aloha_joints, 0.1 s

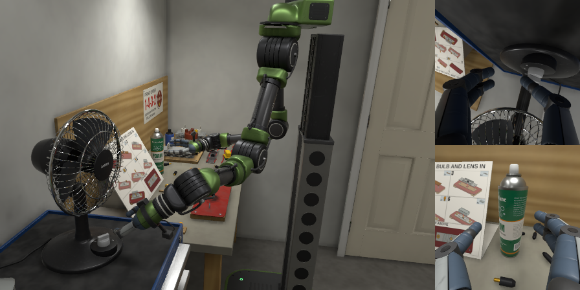R joints 10 -14 91 90 -60 -14, 555 -160 149, 98 18 -5, 18 -98 11, 90, tips 0 -54 146, 12 53 147, -12 53 147. L joints 67 23 76 43 -62 -158, 471 686 201, 74 -39 -55, 33 92 -22, 43, tips 0 31 146, 12 -30 146, -12 -29 146. Torso joints 750. Base. Camera 138 1495 700, 10 -95 -30, -99 -12 4
[1.176, 0.405, 1.328, 0.754, -1.082, -2.751, 0.34, 0.000, 0.031, 0.146, 0.012, -0.030, 0.146, -0.012, -0.029, 0.146, 0.183, -0.242, 1.595, 1.569, -1.050, -0.245, 0.71, 0.000, -0.054, 0.146, 0.012, 0.053, 0.147, -0.012, 0.053, 0.147, 0.750, 0.000, 0.000, 0.000]

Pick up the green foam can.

[1.113, 0.303, 1.461, 0.766, -1.139, -2.754, 0.35, 0.000, 0.031, 0.146, 0.012, -0.030, 0.146, -0.012, -0.030, 0.146, 0.086, -0.217, 1.492, 1.756, -0.859, -0.299, 0.71, 0.000, -0.054, 0.146, 0.012, 0.054, 0.147, -0.012, 0.054, 0.147, 0.750, 0.000, 0.000, 0.000]
